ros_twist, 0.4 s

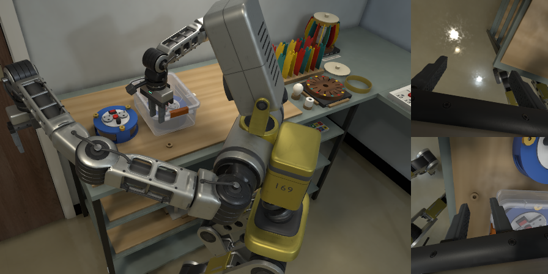R 387 -104 975, 0 0 -100, 91 -41 0, 34. L 591 191 1031, 1 0 -100, -54 -84 -1, 100. Base. Camera -32 713 1705, 21 -72 -66, -94 -35 7

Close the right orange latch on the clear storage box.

right_twist: {linear: {x: 0.001, y: -0.002, z: 0.000}, angular: {x: 0.00, y: 0.00, z: 0.00}}
right_gripper: {position: 0.034}
left_twist: {linear: {x: 0.000, y: 0.000, z: 0.000}, angular: {x: 0.00, y: 0.00, z: 0.00}}
left_gripper: {position: 0.100}
cmd_vel: {linear: {x: 0.000, y: 0.000}, angular: {z: 0.393}}
